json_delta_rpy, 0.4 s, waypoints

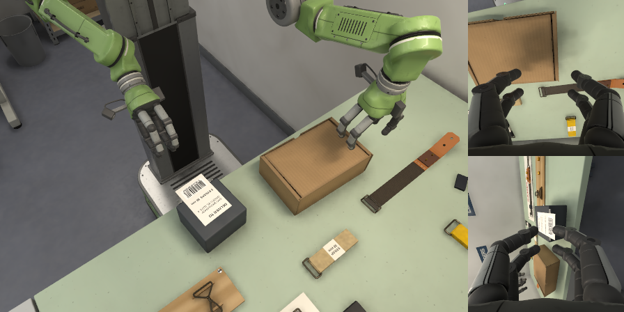R 334 -202 145, 87 -5 -50, -50 -3 -86, 22, tips 18 -19 147, 18 19 146, -18 18 146, -18 -19 146. L 578 185 154, -5 -2 -100, 18 98 -3, 80, tips 18 48 147, 18 -48 147, -18 -48 147, -18 48 147. Base. Camera 821 -357 785, -47 34 -81, 59 81 -1

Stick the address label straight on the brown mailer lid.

{"right": {"position": {"x": 4.9, "y": 3.1, "z": -2.2}, "rotation": {"roll": -0.1, "pitch": 0.0, "yaw": 0.0}, "grip": 0.16, "thumb": {"thumb_x": 0.0, "thumb_y": 1.5, "thumb_z": -0.5}, "index": {"index_x": 0.0, "index_y": -0.8, "index_z": -0.5}, "middle": {"middle_x": 0.0, "middle_y": -0.8, "middle_z": -0.4}, "ring": {"ring_x": 0.0, "ring_y": 0.8, "ring_z": -0.4}}, "left": {"position": {"x": 2.5, "y": 2.9, "z": -2.1}, "rotation": {"roll": -0.1, "pitch": 0.1, "yaw": 0.0}, "grip": 0.61, "thumb": {"thumb_x": 0.0, "thumb_y": -3.5, "thumb_z": 0.0}, "index": {"index_x": 0.0, "index_y": 3.0, "index_z": 0.0}, "middle": {"middle_x": 0.0, "middle_y": 2.4, "middle_z": 0.0}, "ring": {"ring_x": 0.0, "ring_y": -3.0, "ring_z": 0.0}}, "base": {"forward": -0.2, "left": -0.3, "turn_left": 0.0}}
